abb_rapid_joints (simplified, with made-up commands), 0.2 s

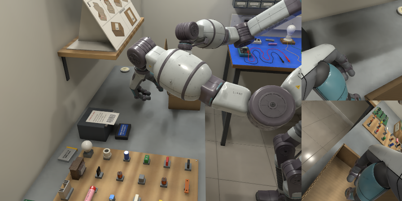R joints 59 26 -48 99 65 -83 -47, 648 -9 876, 12 -13 -98, -9 99 -14, 14, tips 21 41 153, 30 75 154, 6 75 154. L joints 67 27 -39 75 63 -91 38, 772 125 912, -54 -38 -75, -83 7 56, 46, tips 21 -25 153, 30 -92 154, 6 -91 154. Torso joints 514. Base. Camera 626 1035 1467, 14 -82 -55, -99 -17 -1
T_ROB_R: MoveAbsJ [58.9,26.3,-47.7,98.8,64.7,-82.6,-47.0], v10, fine, tool0;
T_ROB_R: g_MoveTo 13.7;
T_ROB_R: Set_thumb [20.9,40.9,153.1];
T_ROB_R: Set_index [29.9,75.0,154.4];
T_ROB_R: Set_middle [5.6,75.1,154.2];
T_ROB_L: MoveAbsJ [66.9,26.8,-39.2,75.4,62.8,-90.8,38.3], v10, fine, tool0;
T_ROB_L: g_MoveTo 46.1;
T_ROB_L: Set_thumb [21.4,-25.1,152.6];
T_ROB_L: Set_index [30.2,-91.6,154.2];
T_ROB_L: Set_middle [6.1,-91.5,154.3];
Set_torso [513.8];
Set_base [0.0,0.0,0.0];

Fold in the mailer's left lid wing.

T_ROB_R: MoveAbsJ [59.4,24.7,-48.5,95.2,63.8,-81.0,-49.5], v150, fine, tool0;
T_ROB_R: g_MoveTo 13.8;
T_ROB_R: Set_thumb [21.0,40.8,153.1];
T_ROB_R: Set_index [29.9,75.1,154.4];
T_ROB_R: Set_middle [5.6,75.1,154.1];
T_ROB_L: MoveAbsJ [66.9,26.7,-39.2,75.2,62.8,-90.8,38.2], v10, fine, tool0;
T_ROB_L: g_MoveTo 45.8;
T_ROB_L: Set_thumb [21.5,-24.9,152.6];
T_ROB_L: Set_index [30.1,-91.7,154.2];
T_ROB_L: Set_middle [6.2,-91.6,154.3];
